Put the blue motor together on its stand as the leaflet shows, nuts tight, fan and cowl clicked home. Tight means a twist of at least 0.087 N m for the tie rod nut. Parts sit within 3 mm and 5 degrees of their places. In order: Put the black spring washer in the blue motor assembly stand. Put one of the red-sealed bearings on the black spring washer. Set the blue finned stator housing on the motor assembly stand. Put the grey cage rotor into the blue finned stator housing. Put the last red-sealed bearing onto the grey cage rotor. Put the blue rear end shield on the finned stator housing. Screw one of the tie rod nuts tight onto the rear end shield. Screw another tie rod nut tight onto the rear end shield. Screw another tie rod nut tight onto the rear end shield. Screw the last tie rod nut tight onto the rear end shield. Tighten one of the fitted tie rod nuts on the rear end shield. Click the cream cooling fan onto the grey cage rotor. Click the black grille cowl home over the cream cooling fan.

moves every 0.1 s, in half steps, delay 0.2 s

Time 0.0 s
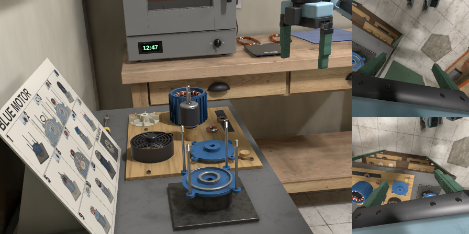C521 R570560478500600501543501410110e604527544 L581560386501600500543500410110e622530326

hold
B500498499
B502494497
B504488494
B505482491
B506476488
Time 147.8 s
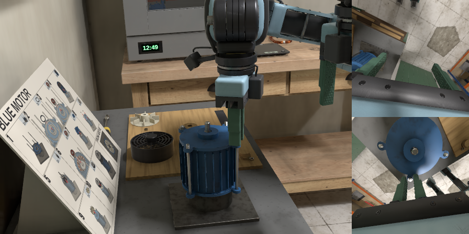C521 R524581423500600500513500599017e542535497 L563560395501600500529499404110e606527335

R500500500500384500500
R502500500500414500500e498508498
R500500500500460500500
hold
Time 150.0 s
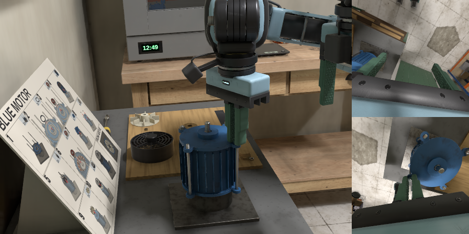C521 R524581423500600500458500591010e542537497 L563560395501600500529499404110e606527335

R500500500500618500500
R500500500500616500500
R500500500500616500500e504486501
R500500500500616500500
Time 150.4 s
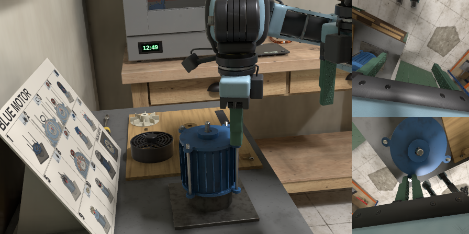C521 R524581423500600500542500591010e542535497 L563560395501600500529499404110e606527335

R500500500500616500500e505486503
R500500500500616500500
R500500500500616500500e506484499
R500500500500616500500
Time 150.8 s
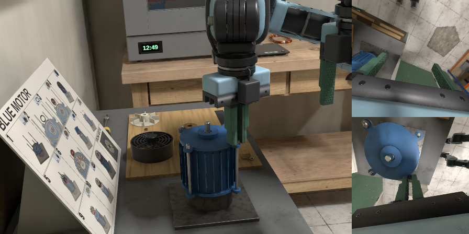C521 R524581423500600500597500526010e543532497 L563560395501600500529499404110e606527335

R500500500500616500500e508480500
R500500500500616500500
R500500500500618500500
R500500500498618500500e506482501
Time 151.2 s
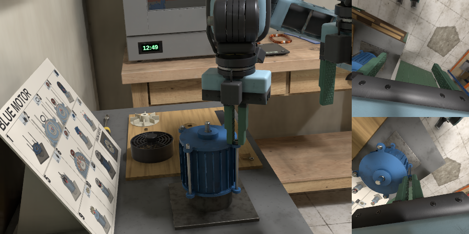C521 R524581423500600500582500443010e545528497 L563560395501600500529499404110e606527335

R500500500498616500500
R500500500500616500500e510480498
R500500500500616500500
R500500500500616500500e511478496
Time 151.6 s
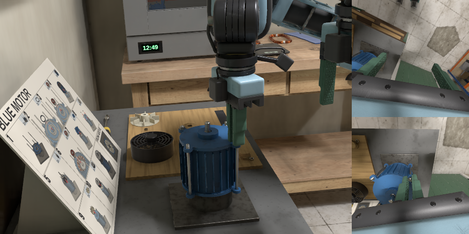C521 R524581423501600500509500400010e546524497 L563560395501600500529499404110e606527335

R500500500500616500500
R500500500500616500500e513478495
R500500500498616500500
R500500500498616502500e515474493
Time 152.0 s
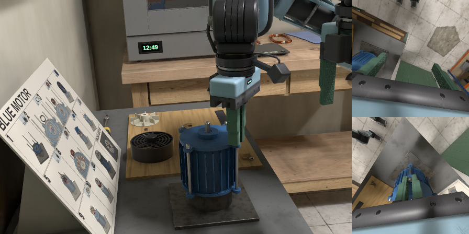C521 R524581423501600500429501429010e549520495 L563560395501600500529499404110e606527335

R500500500500586500500
R500498500500540500500
hold
hold
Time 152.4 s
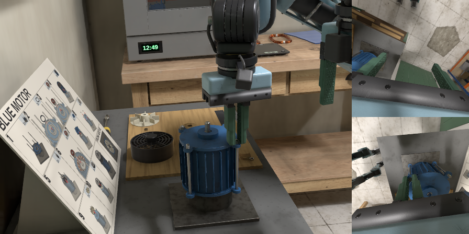C521 R524581423501600500402501482010e551516495 L563560395501600500529499404110e606527335

hold
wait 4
R500496500500500500507
hold
hold
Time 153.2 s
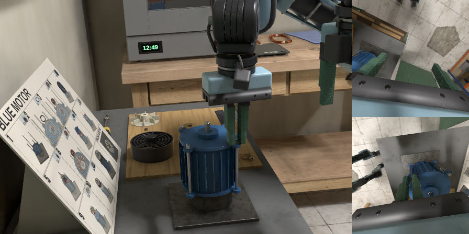C521 R524581423500600500402500482011e551516495 L563560395501600500529499404110e606527335

R500502500
R500502500500488500500
R500502500500446500500
R500500500500406500500e491514504
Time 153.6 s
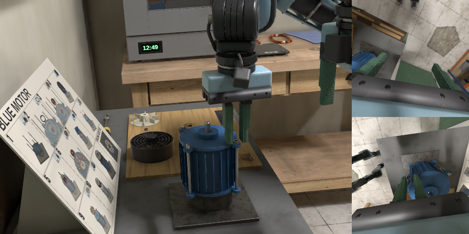C521 R524581423500600500402500481017e551516495 L563560395501600500529499404110e606527335

R500502500502388500500
R500500500502384500500
R500500500500384500500e487522507
R500500500500384500500
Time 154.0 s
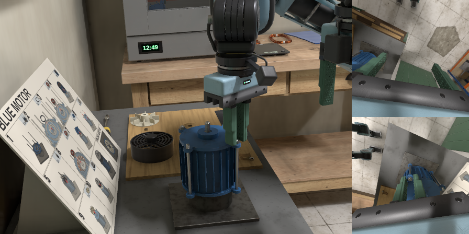C521 R524581423500600500436500423017e548521496 L563560395501600500529499404110e606527335

R500500500500382500500e491518504
R500500500500382500500
R500500500502384500500
R500502500502384500500e494518499
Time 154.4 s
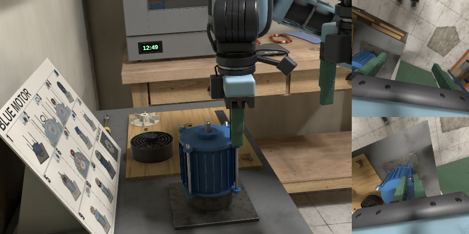C521 R524581423500600499518499402017e546525497 L563560395500600500529499404110e606527335

R500502500500384500500
R502500500500384500500e495514503
R500500500500384500500
R500500500500384500500e496510499
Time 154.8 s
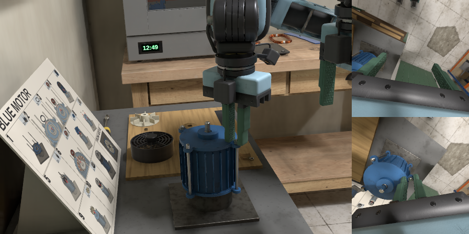C521 R524581423501600500587499451017e544529497 L563560395501600500529499404110e606527335

R500502500500384500500
R500500500500384502500
R500500500500384502500e495514497
R500500500502384500500
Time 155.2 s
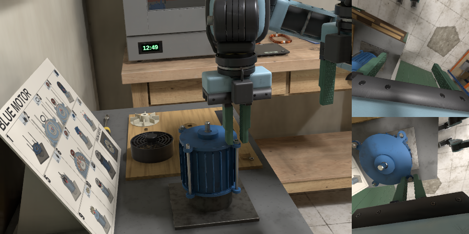C521 R524581423501600499594500535017e543533497 L563560395501600500529499404110e606527335

R500500500502384500500e497512497
R500500500500382500500
R500500500500382500500e498508500
R500500500500384500500
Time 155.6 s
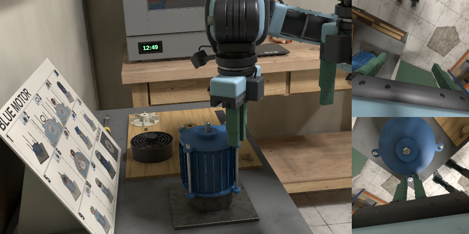C521 R524581423500600500534500594017e542535497 L563560395500600500529499404110e606527335

R500500500500384500500
R500500500500394500500e498506502
R500500500500436500500
hold
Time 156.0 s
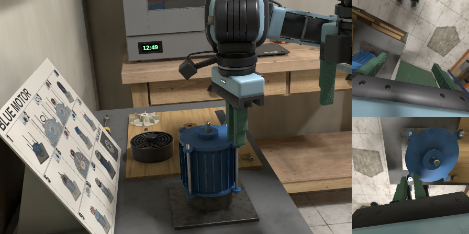C521 R524581423501600500450500587017e542537497 L563560395500600500529499404110e606527335

hold
hold
hold
hold
R500502500
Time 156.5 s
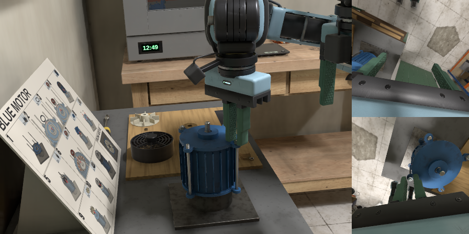C521 R524581423500600500435500576017e542537497 L563560395501600500529499404110e606527335

hold
R500502500
hold
hold
R500500500500500500484
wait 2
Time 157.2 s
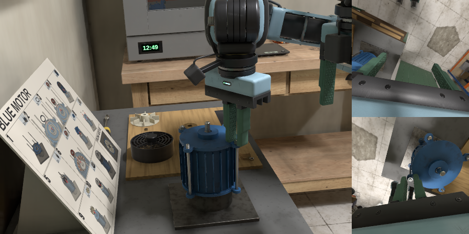C521 R524581423500600500435500576016e542537497 L563560395501600500529499404110e606527335

hold
R500500500500510500500
R500500500500550500500
R500500500500590500500
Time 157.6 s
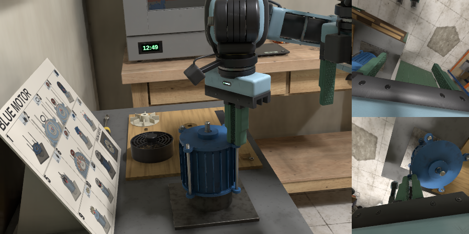C521 R524581423500600500436500577009e542537497 L563560395501600500529499404110e606527335

R500500500500608500500e503490503
R500500500500610500500
R500500500500610500500e505484503
R500500500500610500500
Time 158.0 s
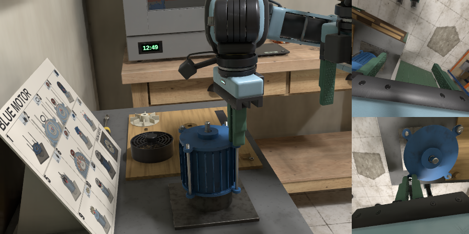C521 R524581423500600500496500600009e542536497 L563560395500600500529499404110e607527335

R500500500500610500500
R500500500500612500500e505486503
R500500500500612500500
R500500500500610500500
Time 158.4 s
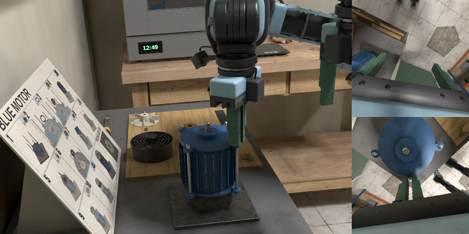C521 R524581423501600500571500570009e543533497 L563560395501600500529499404110e606527335

R500500502500610500500e504486501
R500500502500610500500
R500500502500610500500e506482499
R500500502500612500500
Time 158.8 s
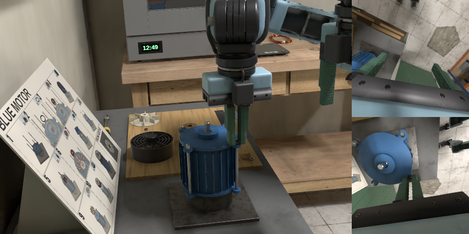C521 R524581423500600500600500495009e544530497 L563560395501600500529499404110e606527335

R500500502500612500500
R500500502500610500500e508482498
R500500502500610500500
R500500502500610500500e510478498
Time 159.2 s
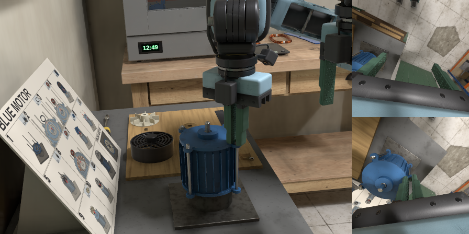C521 R524581423500600500564500423009e545527497 L563560395501600500529499404110e606527335

R500500500500610500500
R500500500500604500500
R500500500500580500500e508486498
R500498500500556500500
